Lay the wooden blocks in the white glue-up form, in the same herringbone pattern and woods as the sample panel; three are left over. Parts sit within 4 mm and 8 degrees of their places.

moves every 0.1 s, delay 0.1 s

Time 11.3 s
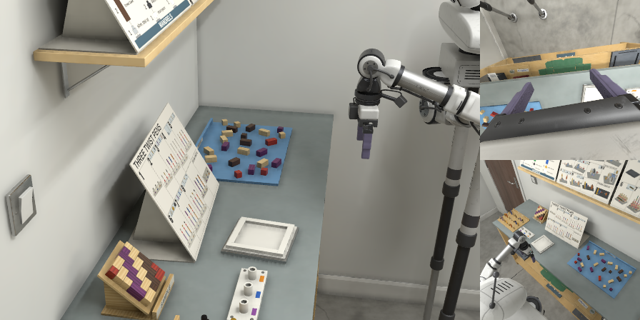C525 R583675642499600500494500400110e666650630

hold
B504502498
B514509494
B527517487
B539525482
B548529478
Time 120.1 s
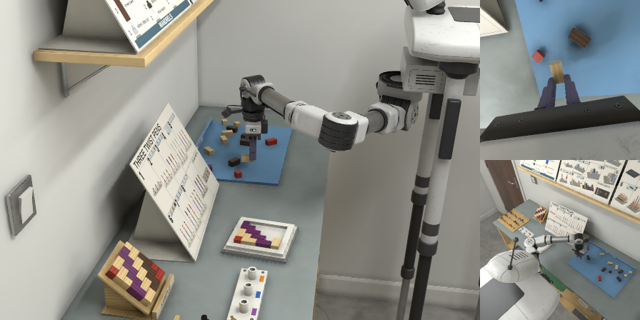C525 R511714705500600501497499600018e564661636

R508500432499475500500
R507501432499475500500
R507500432499474500500
R507500433499474500500
R507500433500475500500
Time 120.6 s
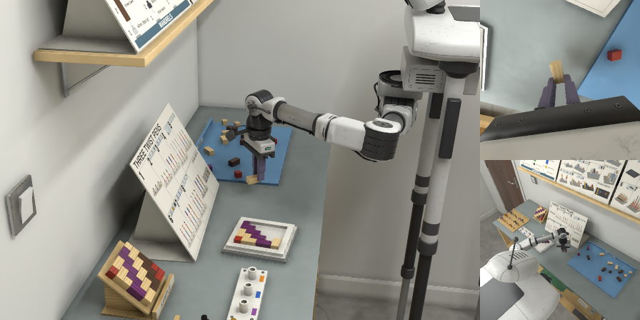C525 R514714674500600500458500591018e588662622

R507500433500475500500e534503491
R508500432499475500500e530504493
R507500432499474500500
R507501433499475500500
R507503435500475500500
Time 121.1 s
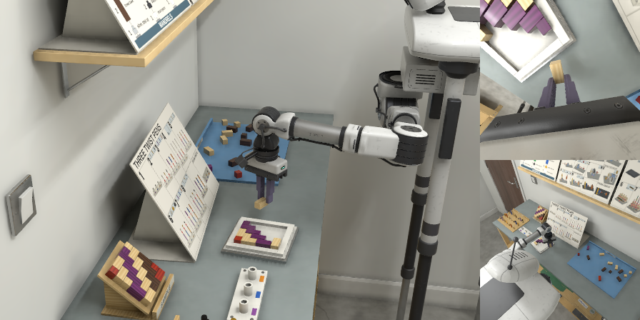C525 R518714639500600500422500563018e606663617

R507504438499477500500
R505504449499481500500
R504503462499486500500
R502502477499491500500
R501501488
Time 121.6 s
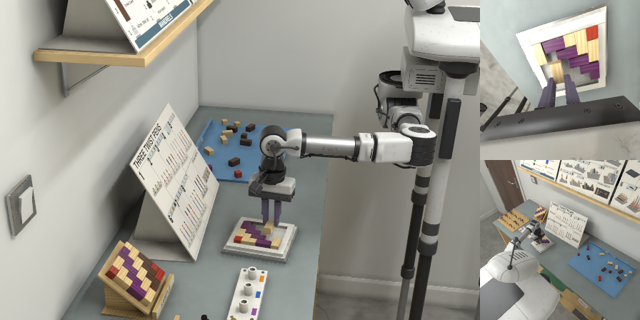C525 R521715611500600500405500531018e611663617

R500500496500499500500
hold
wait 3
R500501500
R500502500
R500505500
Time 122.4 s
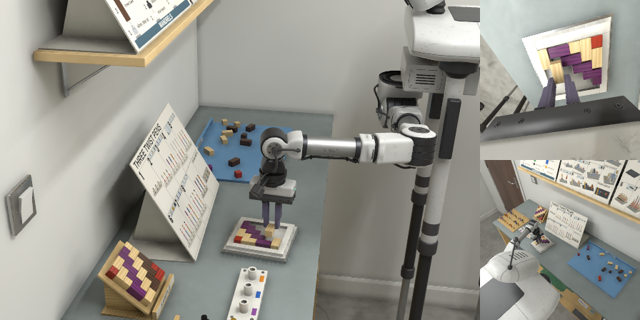C525 R521716608500600500404500527018e611663617

R500508501
R501510500
R501509499
R500509498
R500508497
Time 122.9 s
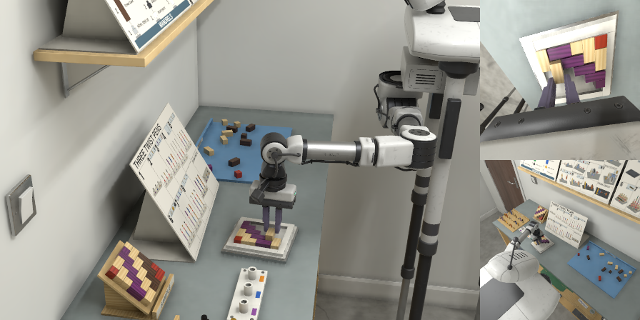C525 R522719608500600500404500527018e611665616

R500506498
R500504499
hold
R500501500
hold
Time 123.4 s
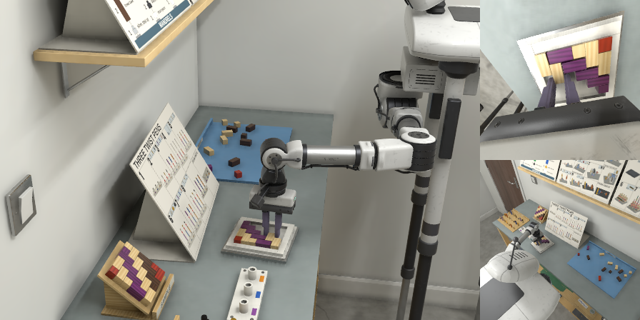C525 R521722607500600500404500527018e611666616

hold
R500500500500500500510
hold
hold
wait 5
R500492500
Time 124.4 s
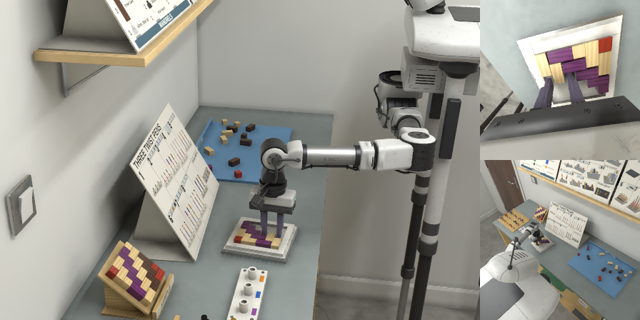C525 R521722607500600500404500527028e611666616

R500485501500500500503
R499484506500503500500
R497488515500507500500
R493493534500516500500
R490497553500525500500
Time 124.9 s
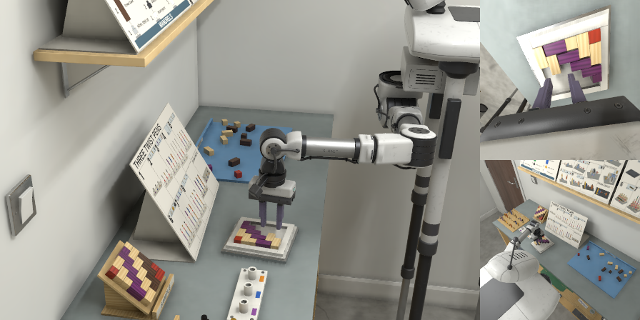C525 R521716611500600500406500533031e611663617

R488500566500530500500e484502502
R488501570500532500500e478504503
R486501570501533500500
R485500569501533500500
R484500569501533499500
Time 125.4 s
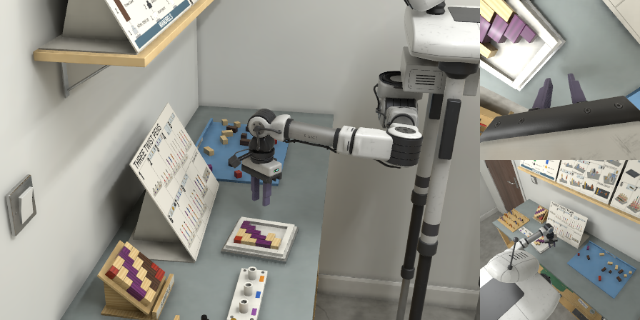C525 R515716641500600499432500574031e602664618

R482500569500533499500
R480500568501533500500
R478500567501533500500
R476500566501533500500
R474500566500533500500
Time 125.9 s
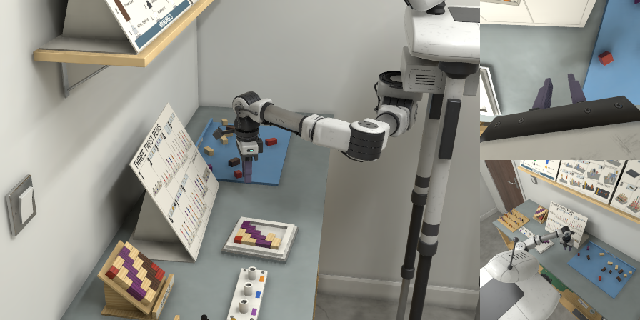C525 R504716680500600500491500600031e580663626

R473500566500532500500
R471500565501532501500
R469500564501533501500
R468501563501533501500
R469501562500532500500
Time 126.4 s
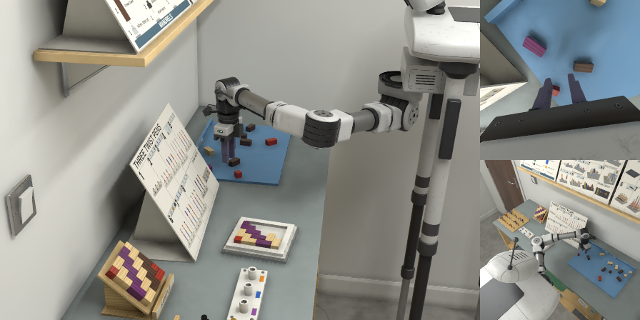C525 R490716713500600500547500588031e554663645

R470502558500530500500
R474502548500524501500
R480502535501518501500
R488501521501511501500
R493500510500506500500
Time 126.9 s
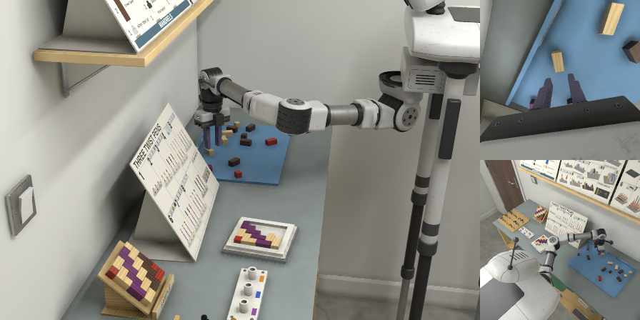C525 R477717738500600500580500560031e538664669

R497500503
hold
hold
hold
hold
R500504500
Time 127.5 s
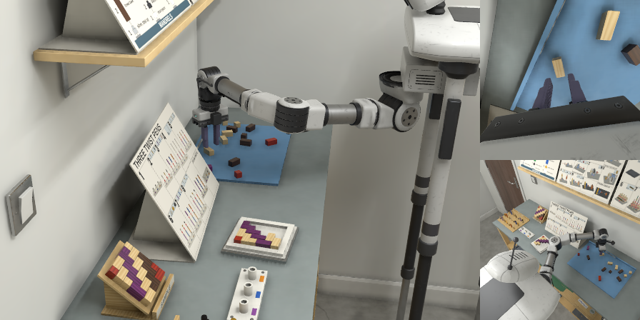C525 R476717739500600500582500557031e536664672

R501508500
R501513500
R500514499
R500511500
R500506500
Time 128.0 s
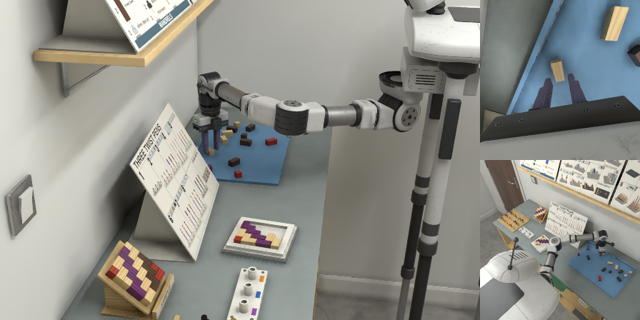C525 R477722739501600500582500557031e536666672

R500503500
hold
hold
R500500500500500500469
hold
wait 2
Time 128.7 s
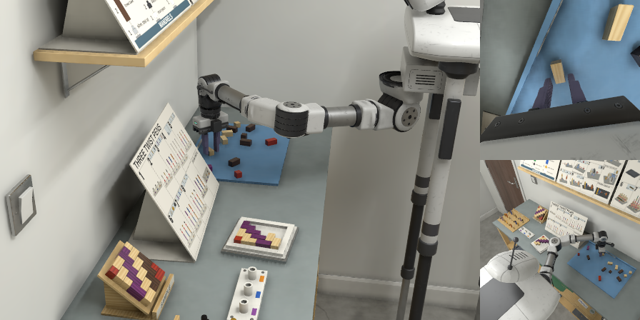C525 R477723739500600500582500557031e536667672

hold
hold
hold
hold
R500488500
R500477499
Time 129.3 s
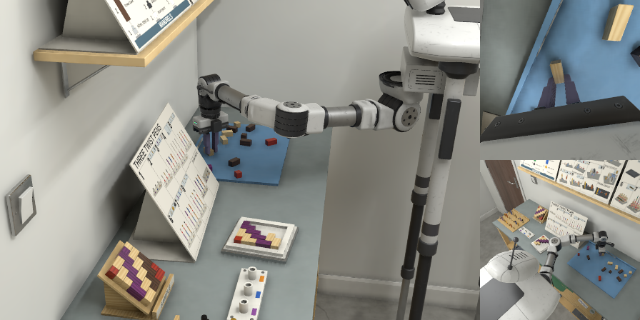C525 R477723739500600500582500557018e536667672

R503474495500497501500
R508481487500493500500e507494486
R516489471500484500500
R524496455500476500500
R529500444500470500500
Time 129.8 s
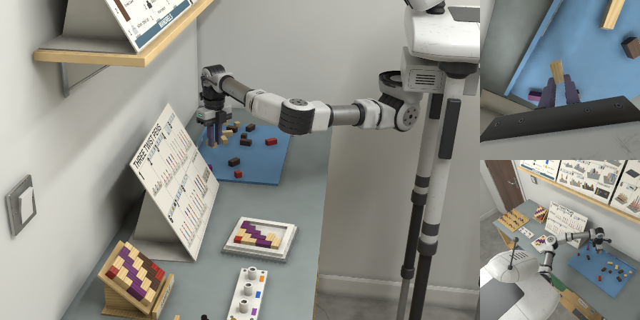C525 R481714731500600500572501569018e539663666

R531500441500467499500
R530500440500466499500
R529500439500467499500
R528500438500467499500
R527500438500467499500e548502462
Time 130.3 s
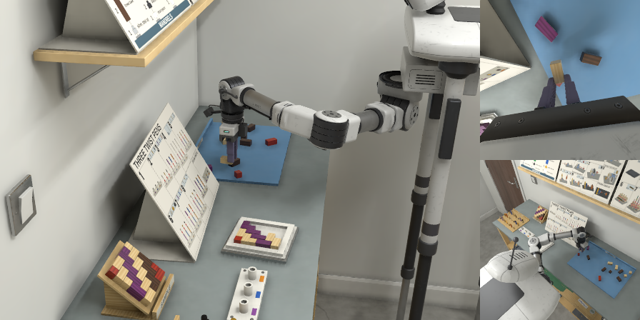C525 R496714701500600500523500597018e559662640

R525500438500467500500
R523501437500467500500
R520500436499467500500
R519500436499467499500
R517500436500467499500
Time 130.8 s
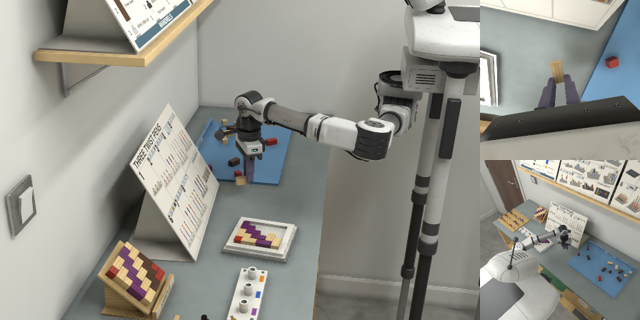C525 R508714668500600500465500594018e584662624

R515500435500467500500
R514501434499467500500e533502491
R513502434499467500500
R511503436499468500500
R509503439499470500500
